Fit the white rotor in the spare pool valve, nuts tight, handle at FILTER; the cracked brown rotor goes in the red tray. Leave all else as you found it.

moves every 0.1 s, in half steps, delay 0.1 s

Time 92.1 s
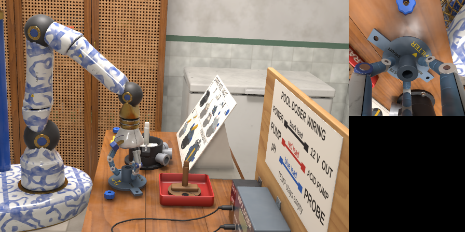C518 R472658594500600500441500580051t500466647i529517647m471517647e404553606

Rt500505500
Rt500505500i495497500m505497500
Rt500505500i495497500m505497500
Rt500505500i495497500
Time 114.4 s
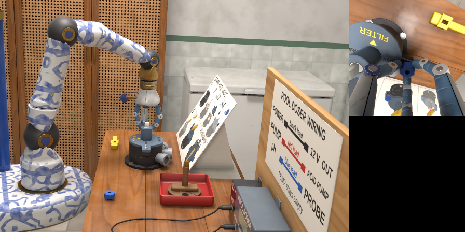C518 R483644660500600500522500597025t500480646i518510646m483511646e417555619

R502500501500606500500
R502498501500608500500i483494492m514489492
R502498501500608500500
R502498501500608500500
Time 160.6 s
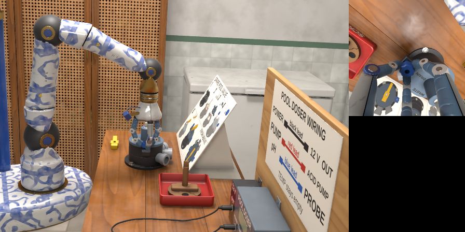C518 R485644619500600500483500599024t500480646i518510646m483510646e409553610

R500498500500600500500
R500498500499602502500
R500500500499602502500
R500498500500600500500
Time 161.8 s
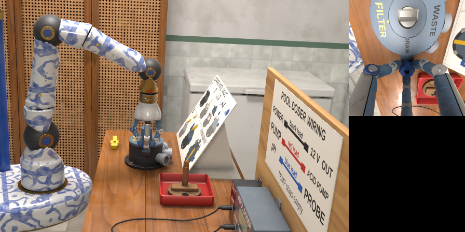C518 R485644619500600500585501447024t500480646i518510646m482509646e409553610

R502498501500602500500
R502498501500602500500
R502500501499600502500
R503500500499600502500i476491487m518486489
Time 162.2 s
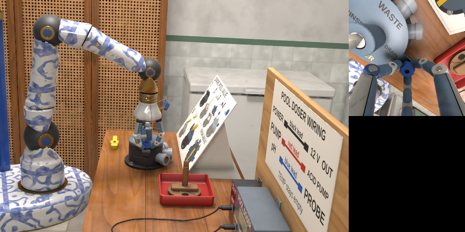C518 R485644619499600500525501403024t500480646i519508646m484512646e409553610

R504498501498602499500i474493487m516485489
R504498498498602499500i473495487m514482490
R500498500500602500500i474499488m514478489
R498498499500580500500i474504488m511474488
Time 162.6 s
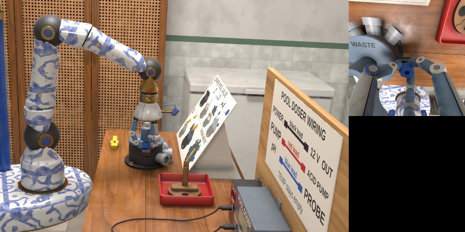C518 R485645620500600500452500412023t500481645i519501645m489518645e409553610

R498498499500540500500t501515493i472507489m508471489
Ri471509488m507470488
hold
hold
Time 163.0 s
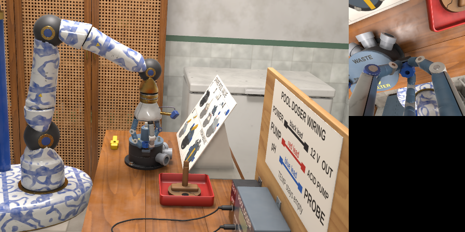C518 R485645620500600500431500428023t500481645i519500645m490518645e409553610

Rt501508497i485501495m507485495
Rt500501500i500499500m501500500
Rt500499500i501501500m499500500
Rt500499500i501502500m498500500
Rt500498499i501503500m497500500
Rt500498499i501503500m497501500
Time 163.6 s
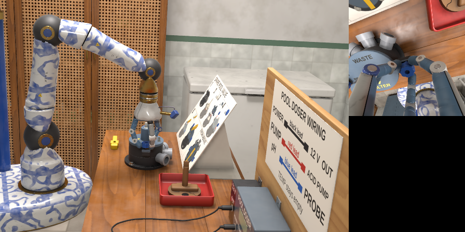C518 R485644620500600500430500428028t500479646i522499645m489520645e409553610

Rt500494500i505508501m491499501
Rt500493501i506509501m490497501
Rt500496501i502511501m491495501
Ri499508500
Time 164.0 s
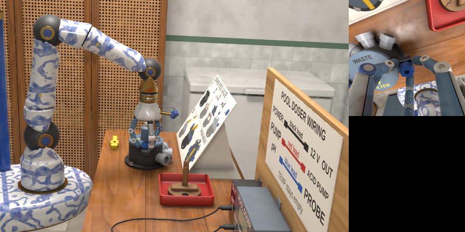C518 R485644619500600500430500428038t500472646i526507646m480518646e409553610

Rm497497500
hold
hold
R500470500
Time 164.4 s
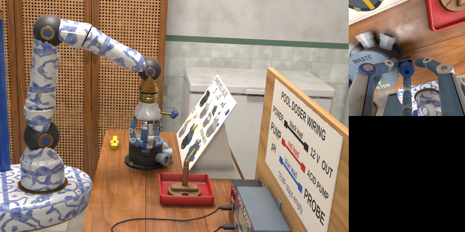C518 R485644620500600500430500428039t500472646i524514646m477514646e409553610

R500440500500496500500t500497500i503502500m497502500
R496418505500474500500t500494500i505503500m495503500
R491410513500450500500
R476420537500438500500
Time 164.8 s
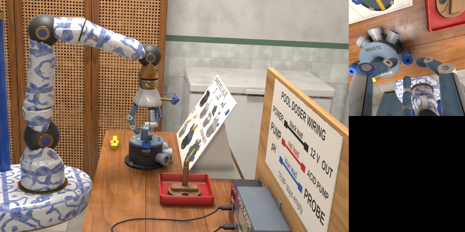C518 R484631620501600500440501420046t500469647i527515646m474516646e406553608

R459440563499434502500
R448466582500432503500m499500500
R443492591502434501500
R443514591502434501500
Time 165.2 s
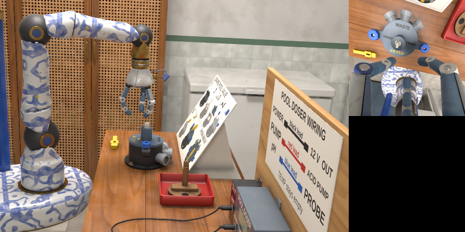C518 R475620635500600500485500401051t500466646i529517646m471517646e400553606

R443528588502434501500
R446542585502434501500
R450552581502434501500
R452564575502434501500
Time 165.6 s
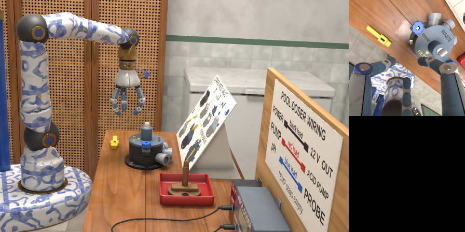C518 R463627654500600500534500406051t500466646i529517646m471517646e398553605

R457574566502434501500
R465586557502432501500
R472592545503434500500
R481586528503442500500
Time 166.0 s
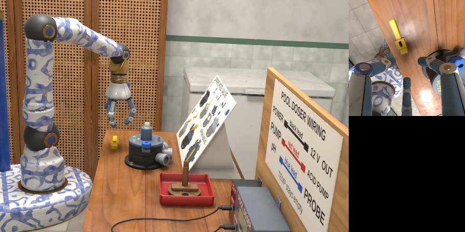C518 R455644667500600499576500434051t500466646i529517646m471517646e402553610

R490574515503454500500
R496544505503474500500
hold
hold
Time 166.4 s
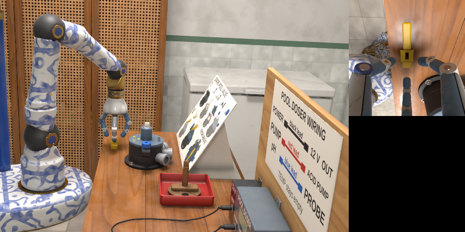C518 R453657670500600500591500458051t500466646i529517646m471517646e407554616

hold
R502532501
R502558501t500503500i498499500m502499500
R502544501t500505500i496498500m504498500
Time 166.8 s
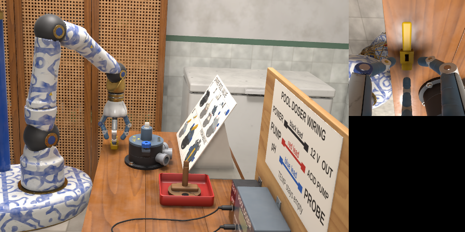C518 R453661670500600500591500458051t500466646i529517646m471517646e408554617

hold
Rt500505500i496498500m504498500
Rt500505500i496498500m504498500
Rt500505500m504498500
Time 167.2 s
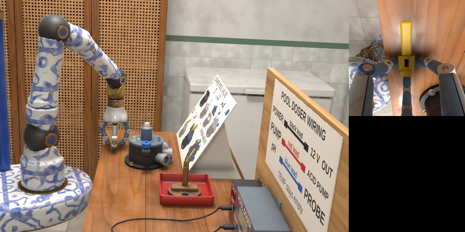C518 R453665670500600500591500458041t500472646i525514646m475514646e410554620

Rt500505500i496498500m504498500
Rt500505500m504497500
Rt500501500i500499500m501499500
Rt500504498i496497498m505497498
Rt500507497i491495497m509494496
Rt500508497i490494496m510494496
Ri491495496
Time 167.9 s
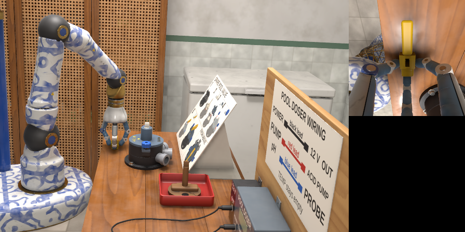C518 R453665670500600500591500458033t500477646i522513646m479513647e410554620

hold
Rm508495496
Rt500507497
hold
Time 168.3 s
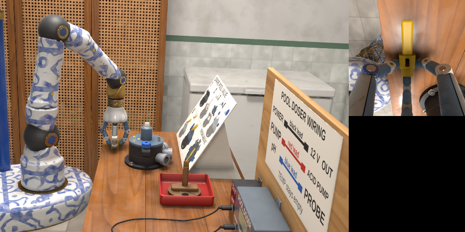C518 R453665670500600500591500458032t500477646i522513646m479512646e410554620

R500498500
R500488500
R500474500500496500500
R500454500500480500500
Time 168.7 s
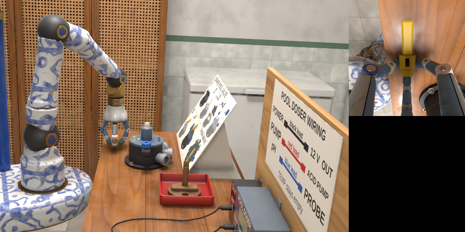C518 R453663670500600500591500458032t500477646i522513646m479512646e410554619

R501434498500464500500
R507416492500450500500
R516406487500440500500
R532408475500436500500
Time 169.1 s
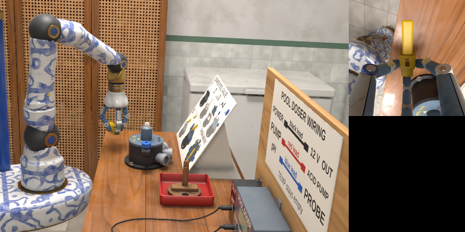C518 R454647669500600501599500487032t500477646i522513646m479512646e405553613

R547420461499436502500
R559430450499436502500
R565438448500436500500
R569446444500436500500
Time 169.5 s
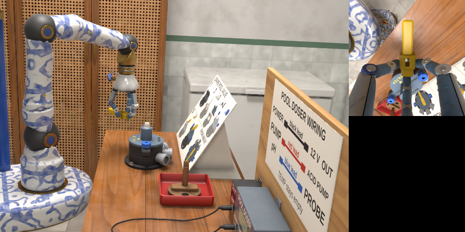C518 R465630661500600501594500535032t500477646i522513646m479512646e402553609

R572454441500436500500
R576466439498436499500
R576478439500438497500i492494497m508496497
R563502448498446499500
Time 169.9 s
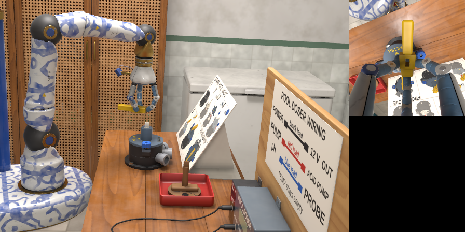C518 R480621648499600501567500575032t500477646i522513646m479512646e407553611

R545522462498456499500
R524530481498474499500
R508526494
R500514500
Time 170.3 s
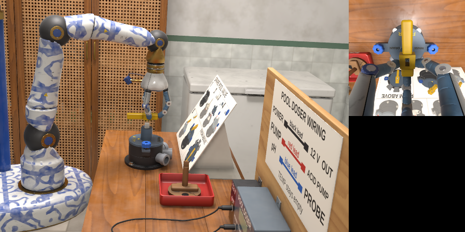C518 R489625641499600500544500590032t500477646i522512646m480513646e412554614

hold
hold
R498502499
R497506500500502500500
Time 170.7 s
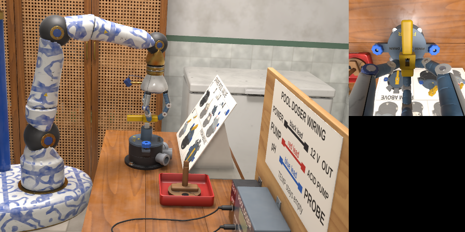C518 R489627641500600500544500590032t500477646i522512646m480513646e412554614

R497510500
R500514500
hold
R500502500
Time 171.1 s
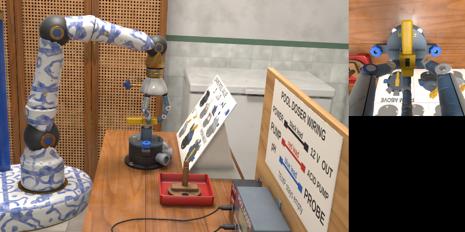C518 R488629641500600500545500589032t500477646i522512646m480513646e412554614

hold
hold
R500514500
R500526500t500505498i493496497m506497498
R500518500t500502499i498499499m502499499
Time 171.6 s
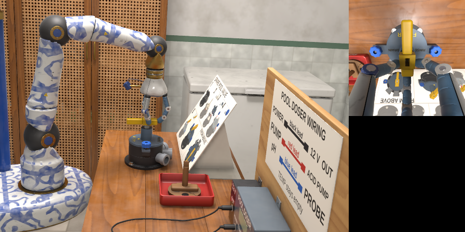C518 R488630641500600500545500589032t500477646i522512646m480513646e413554614

Rt500499500i501500500m499500500
Rt500499500i501501500m499501500
Rt500498500i502501500m498501500
Rt500497500i502501500m498501500
Rt500493500i505503500m495503500
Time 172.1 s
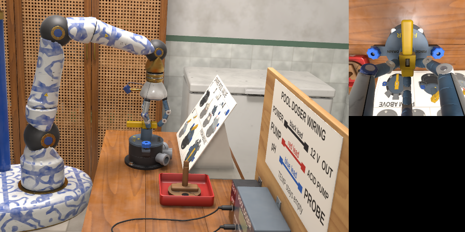C518 R488633641500600500545500589037t500475646i524514646m478514646e413554615

Rt500493500m495502500
Ri503502500
hold
hold
hold
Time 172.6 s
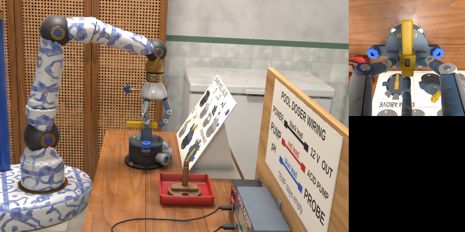C518 R488633641500600500545500589048t500468646i528516646m473516646e413554615

R500472500
R496442499t500496500i503502500m496502500
R476420498t500491500i508504500m492505500
R453412497t500486500i512507500m487507500
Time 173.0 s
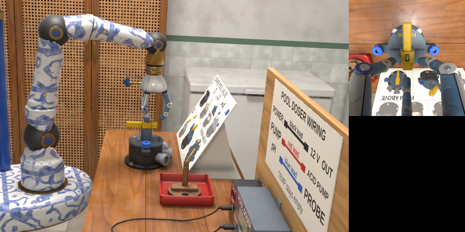C518 R487624641500600500545500589052t500466646i529517646m471517646e412554614

R443418496t500488500i511506500m489507500
R447434497
R469462497
R489488498
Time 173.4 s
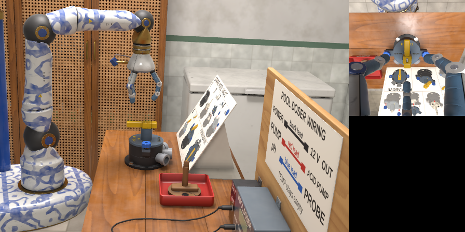C518 R476608640501600500545500589078t500453646i540523646m460524646e402553607

hold
hold
hold
hold
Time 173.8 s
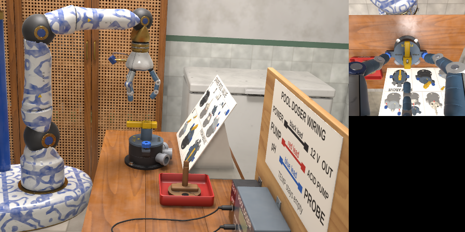C518 R476608640500600500545500589079t500453646i541524646m459524646e402553607

hold
hold
hold
hold
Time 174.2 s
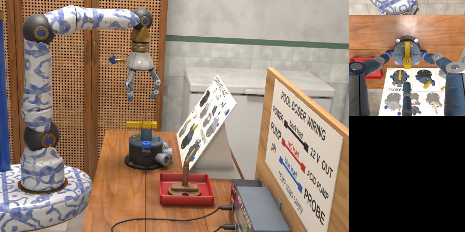C518 R476608640500600500545500589079t500453646i541524646m459524646e402553607

hold
hold
hold
hold
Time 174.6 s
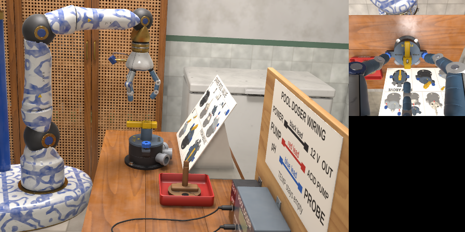C518 R476608640500600500545500589079t500453646i541524646m459524646e402553607

done
